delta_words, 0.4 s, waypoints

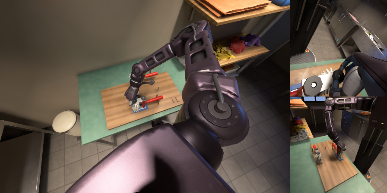R -65 564 271, 1 100 0, -52 1 -85, 12, tips 14 22 90, 15 56 91, 6 38 53, -8 34 48, -18 34 44. Base. Head -39 62. Camera 710, 0 88 47, 100 0 0

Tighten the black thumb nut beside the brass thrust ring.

R up 1 near 1 cw 13 tipleft 1 close 12t501509496i501490496m500500500r500501499l500501499 B500500500
